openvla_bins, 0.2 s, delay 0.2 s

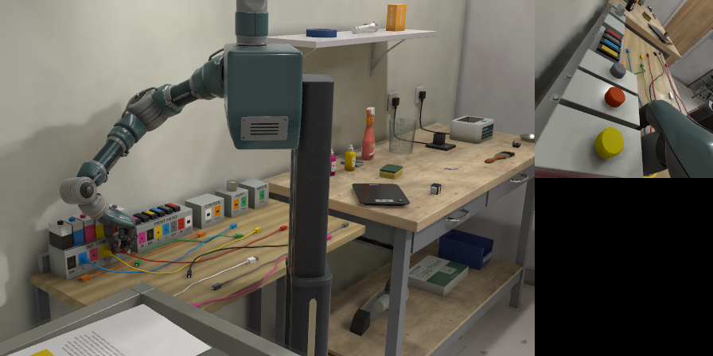R -405 192 1732, 0 94 34, 84 -18 52, 5, tips 14 35 124, 25 54 125, 8 56 126, -10 43 56, -22 42 51. Base. Camera 746, 2 -96 -29

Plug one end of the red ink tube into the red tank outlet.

127 128 128 128 128 128 0 128 131 127 128 126 127 128 126 128 128 128 128 128 128 128 128 128 128
